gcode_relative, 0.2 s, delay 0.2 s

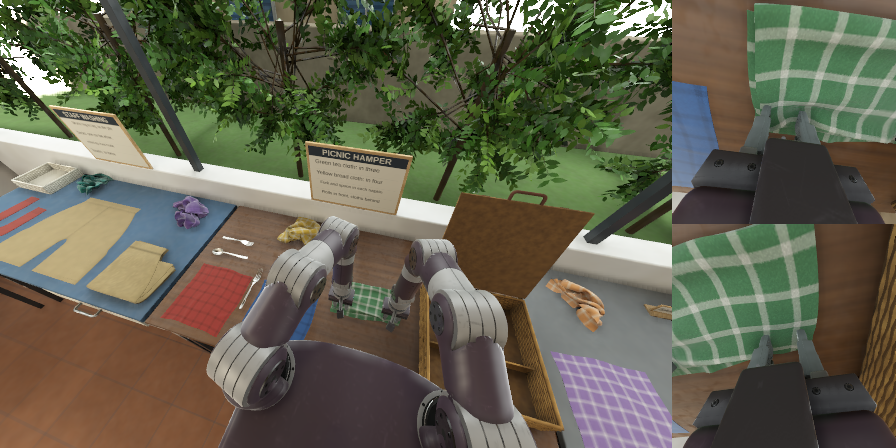R 392 -111 16, 0 0 -100, -1 -100 0, 37. L 389 97 16, 0 0 -100, -1 -100 0, 37. Base. Head 15 48. Camera 18 20 950, 64 17 -74, 26 -97 0

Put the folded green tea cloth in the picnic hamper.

T1 G91 G1 X0.1 Y-1.6 Z0.1 A0.0 B0.0 C0.0 S41.5
T2 G91 G1 X0.1 Y1.6 Z0.0 A0.0 B0.0 C0.0 S41.9
